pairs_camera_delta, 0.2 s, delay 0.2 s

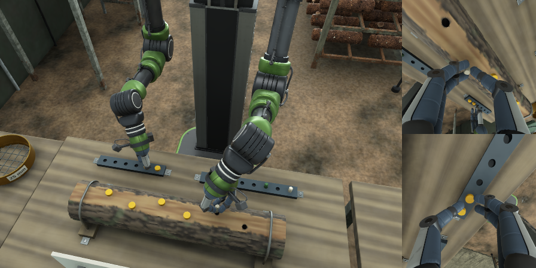R -194 96 1072, 2 63 78, -41 -71 58, 18, tips 0 -18 145, 12 17 146, -12 17 147. L 41 196 832, -7 67 74, -84 36 -40, 0, tips 0 10 145, 12 -8 147, -12 -7 146. Base. Camera 945, -2 -63 -78

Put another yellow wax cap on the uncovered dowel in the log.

R: position x=+1 y=+13 z=+15 thumb thumb_x=+0 thumb_y=+0 thumb_z=+0 index index_x=+0 index_y=+0 index_z=+0 middle middle_x=+0 middle_y=-1 middle_z=+0 | L: position x=+0 y=+10 z=+12 rotation rx=+3.3 ry=+3.9 rz=-3.3 grip=-1 thumb thumb_x=+0 thumb_y=-2 thumb_z=-1 index index_x=+0 index_y=+2 index_z=-1 middle middle_x=+0 middle_y=+1 middle_z=+0 | base forward=+0 left=+0 turn_left=+0.0
